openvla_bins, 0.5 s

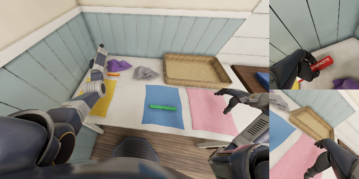R 491 73 509, 0 57 82, 15 -81 57, 96, tips 15 -12 123, 21 106 124, 4 106 125, -13 107 122, -28 104 102. L -338 -207 829, 1 30 95, 100 1 -2, 23, tips 16 -27 124, 21 -65 125, 4 -64 125, -12 -63 121, -28 -62 109. Base. Head 8 55. Camera 612, 0 -57 -82

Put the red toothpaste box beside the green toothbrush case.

128 128 128 128 128 128 255 128 128 128 128 128 128 128 128 128 128 128 128 128 128 128 148 131 90 129 138 144 22 128 128 128 128 128 128 128 128 128 128 128 128 128 128 128 128 128 128 128 128
